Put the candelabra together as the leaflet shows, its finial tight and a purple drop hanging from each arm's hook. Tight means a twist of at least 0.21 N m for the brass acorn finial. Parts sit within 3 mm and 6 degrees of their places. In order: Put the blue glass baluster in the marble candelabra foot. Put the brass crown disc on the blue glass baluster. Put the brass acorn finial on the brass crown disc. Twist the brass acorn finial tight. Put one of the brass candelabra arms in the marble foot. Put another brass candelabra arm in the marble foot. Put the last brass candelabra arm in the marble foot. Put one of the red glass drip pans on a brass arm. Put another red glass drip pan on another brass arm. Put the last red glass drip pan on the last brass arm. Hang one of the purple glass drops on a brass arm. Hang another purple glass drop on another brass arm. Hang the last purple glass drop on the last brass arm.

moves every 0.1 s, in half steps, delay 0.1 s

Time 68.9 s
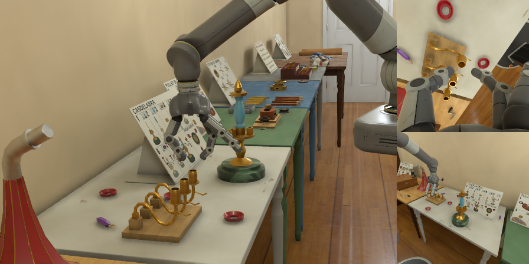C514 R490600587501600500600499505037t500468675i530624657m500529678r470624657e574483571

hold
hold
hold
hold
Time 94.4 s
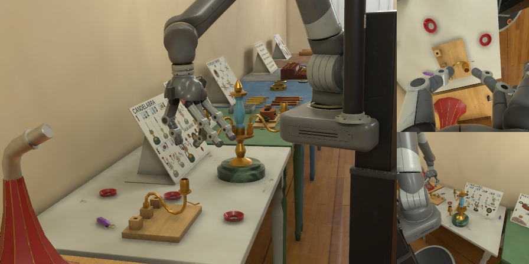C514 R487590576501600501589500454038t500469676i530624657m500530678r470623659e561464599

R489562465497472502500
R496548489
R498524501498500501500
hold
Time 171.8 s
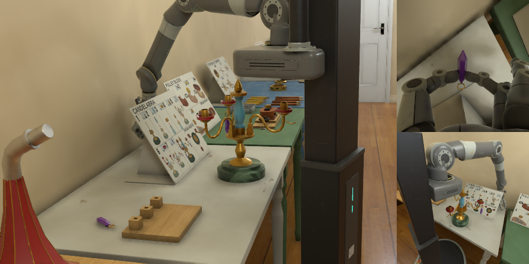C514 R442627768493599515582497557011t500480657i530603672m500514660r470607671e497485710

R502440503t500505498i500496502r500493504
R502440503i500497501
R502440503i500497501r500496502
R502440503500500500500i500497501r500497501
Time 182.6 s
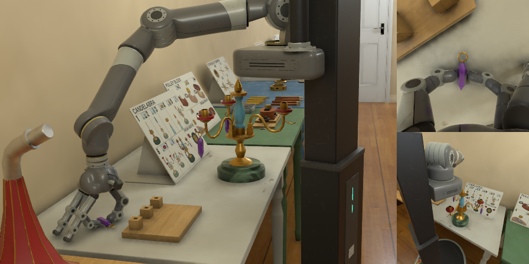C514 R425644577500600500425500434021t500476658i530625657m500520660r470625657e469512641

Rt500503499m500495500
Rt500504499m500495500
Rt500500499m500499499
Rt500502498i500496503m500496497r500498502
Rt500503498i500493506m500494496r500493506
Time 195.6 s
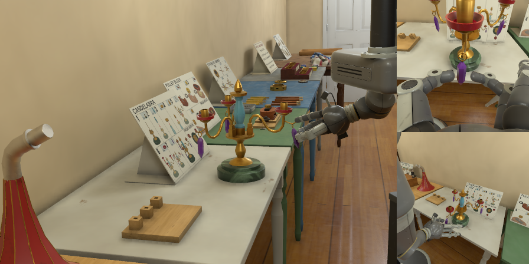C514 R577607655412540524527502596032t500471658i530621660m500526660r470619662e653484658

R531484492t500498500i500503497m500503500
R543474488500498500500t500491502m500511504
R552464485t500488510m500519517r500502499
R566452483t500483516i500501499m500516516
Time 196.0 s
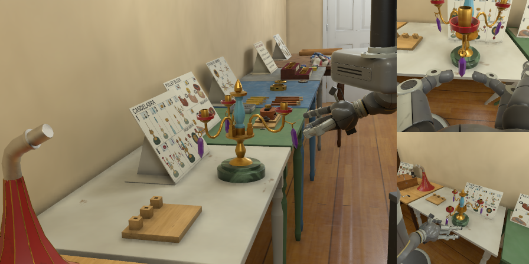C514 R587602653412541523527502596048t500465661i530624657m500536666r470624657e659477655

R573446480t500488514
R564456483
R546470489
R523484495
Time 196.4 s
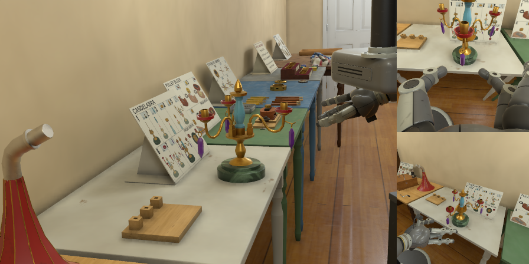C514 R600592649412541524527502596071t500451676i530624657m500545677r470624658e666466648

Rt500501498
hold
hold
hold
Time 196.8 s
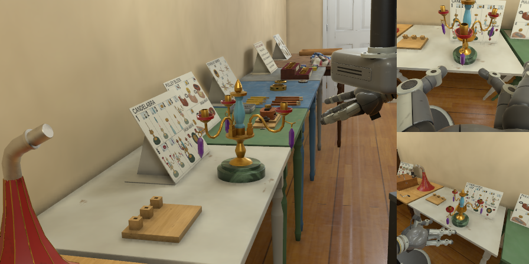C514 R601592649412541523526502596070t500453674i530624657m500545677r470624658e667466648

hold
hold
hold
hold
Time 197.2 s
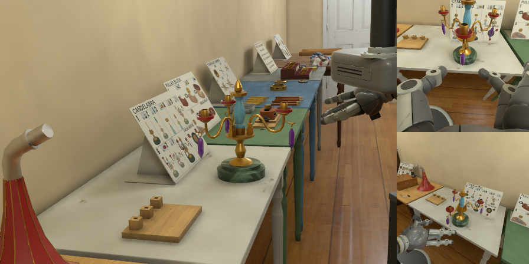C514 R601592649412541523526502596070t500453674i530624657m500545677r470624658e667466648

hold
hold
hold
hold
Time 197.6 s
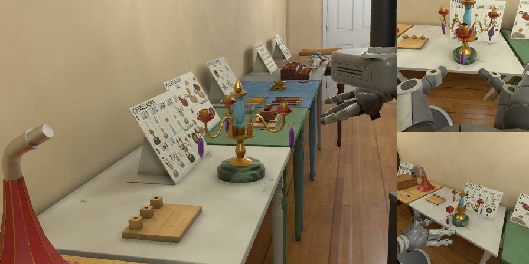C514 R601592649412541523526502596070t500453674i530624657m500545677r470624658e667466648

done
